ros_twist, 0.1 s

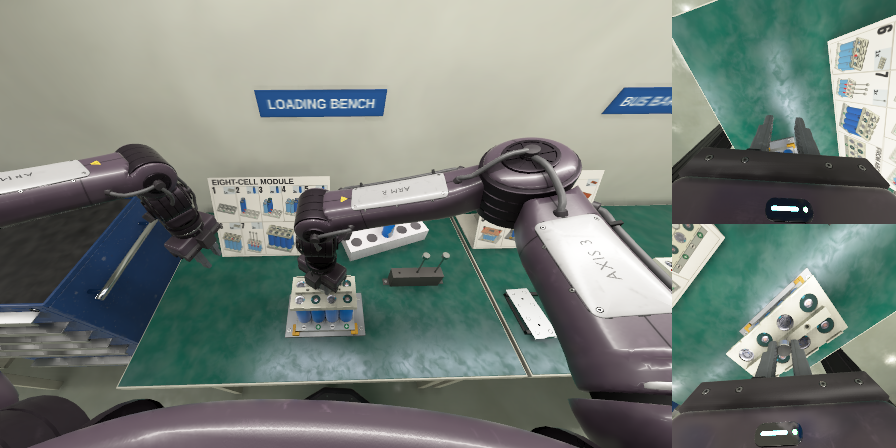R 401 53 177, 0 0 -100, -52 -85 0, 19. L 447 358 226, 0 0 -100, 96 -27 0, 31. Base. Camera 135 6 739, 66 3 -75, 5 -100 0

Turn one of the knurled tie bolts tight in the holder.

right_twist: {linear: {x: 0.000, y: 0.000, z: 0.000}, angular: {x: 0.00, y: 0.00, z: -2.07}}
right_gripper: {position: 0.000}
left_twist: {linear: {x: 0.000, y: 0.000, z: 0.000}, angular: {x: 0.00, y: 0.00, z: 0.00}}
left_gripper: {position: 0.031}
cmd_vel: {linear: {x: 0.000, y: 0.000}, angular: {z: 0.00}}
